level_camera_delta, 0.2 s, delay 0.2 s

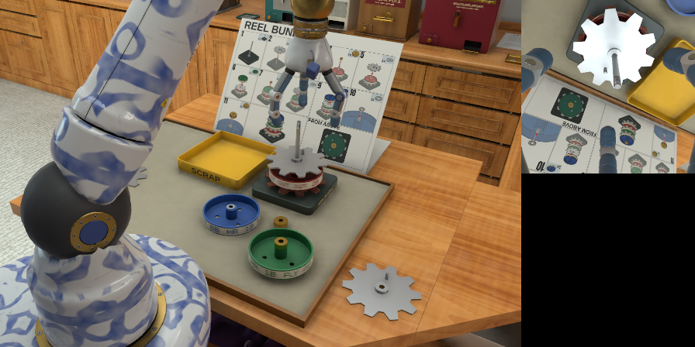R 88 382 839, 0 100 0, -86 0 51, 106, tips 0 -61 147, 53 30 147, -53 30 147. Base. Camera 572, 0 53 85, 100 -1 0

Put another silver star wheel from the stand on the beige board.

R500514500500500500501t500500500i500500500m500500500 B500500500
